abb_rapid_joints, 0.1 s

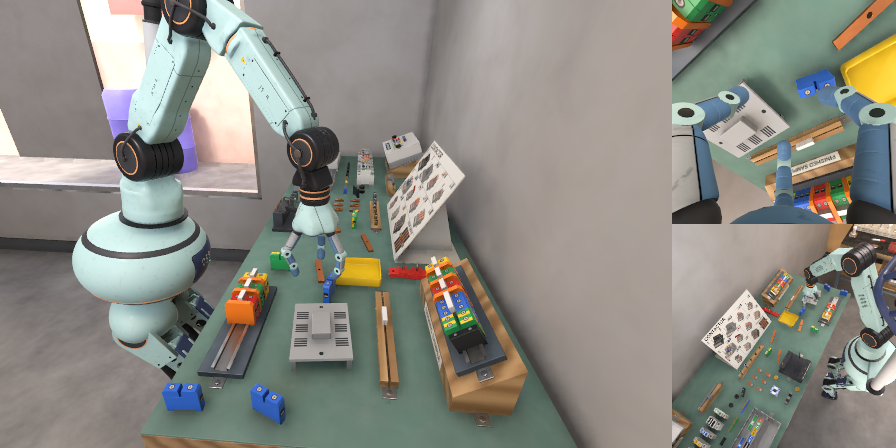R joints 33 23 108 6 41 -55, 385 -257 937, 2 -1 -100, 95 31 1, 79, tips 0 -48 147, 41 24 147, -41 24 147. Torso joints 272. Base. Camera 369 -856 1328, 8 90 -44, 100 -8 1
MoveAbsJ [32.8,23.5,107.9,6.4,40.8,-55.2], vmax, fine, tool0;
g_MoveTo 79.4;
Set_thumb [0.0,-48.1,146.6];
Set_index [41.2,23.5,146.7];
Set_middle [-41.1,24.0,146.6];
Set_torso [271.9];
Set_base [0.0,0.0,0.0];

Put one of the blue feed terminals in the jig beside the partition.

MoveAbsJ [28.7,26.6,103.7,5.8,42.3,-64.5], vmax, fine, tool0;
g_MoveTo 79.8;
Set_thumb [0.0,-49.0,147.2];
Set_index [40.7,24.0,146.6];
Set_middle [-41.3,24.2,146.7];
